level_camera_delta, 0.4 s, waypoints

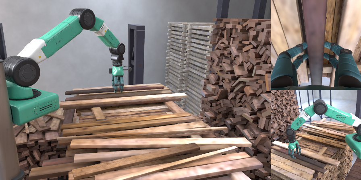R -104 444 1402, 0 100 0, 25 0 -97, 42, tips 18 -29 146, 18 29 146, -18 28 146, -18 -29 146. Camera 542, 0 31 95, 100 -2 0

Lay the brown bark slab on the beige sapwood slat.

R533497438505499501485t500527490i500464484m500464484r500537485
